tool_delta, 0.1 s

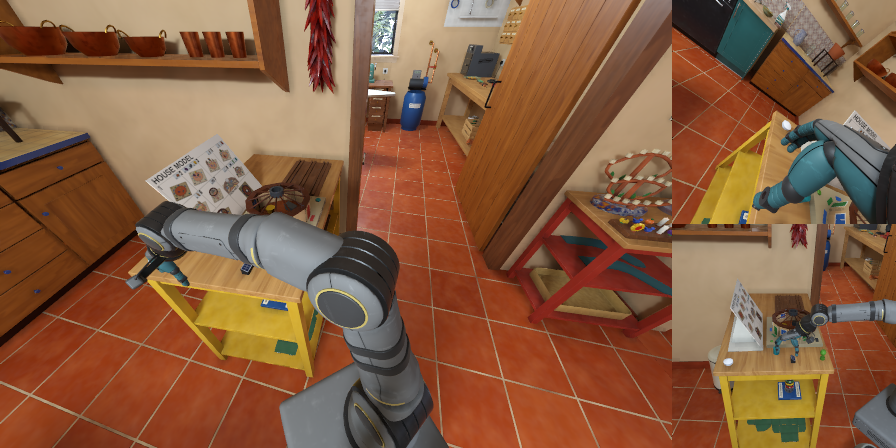R -371 422 313, -3 100 1, -87 -3 50, 67, tips 13 -1 105, 18 79 105, 3 79 106. Base. Camera 614, 0 65 76, 100 0 0

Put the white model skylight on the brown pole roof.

R500500500500500500499t500500500i500500500m500500500 B516558433
